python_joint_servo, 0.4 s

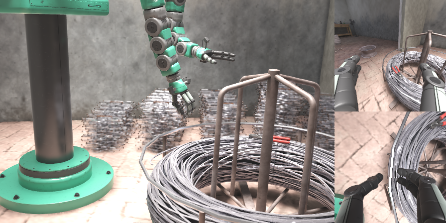R joints -38 32 -2 18 48 -3 18, 576 184 380, 34 13 -93, 86 -44 25, 30, tips 0 -24 146, 12 23 147, -12 23 147. L joints 38 31 6 23 -72 -28 82, 683 415 592, 92 -37 -15, -38 -92 -8, 126, tips 0 75 145, 12 -74 147, -12 -74 147. Camera 1023 -1246 771, -34 91 -25, 93 36 2
right.servo_j([-0.668, 0.556, -0.026, 0.310, 0.839, -0.057, 0.307])
right.gripper.move(0.030)
right.move_thumb(0.000, -0.024, 0.146)
right.move_index(0.012, 0.023, 0.147)
right.move_middle(-0.012, 0.023, 0.147)
left.servo_j([0.665, 0.542, 0.109, 0.395, -1.259, -0.484, 1.432])
left.gripper.move(0.126)
left.move_thumb(0.000, 0.075, 0.145)
left.move_index(0.012, -0.074, 0.147)
left.move_middle(-0.012, -0.074, 0.147)

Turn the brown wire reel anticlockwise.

right.servo_j([-0.669, 0.620, -0.058, 0.265, 0.811, -0.133, 0.464])
right.move_thumb(0.000, -0.025, 0.145)
left.servo_j([0.666, 0.542, 0.109, 0.394, -1.260, -0.484, 1.432])
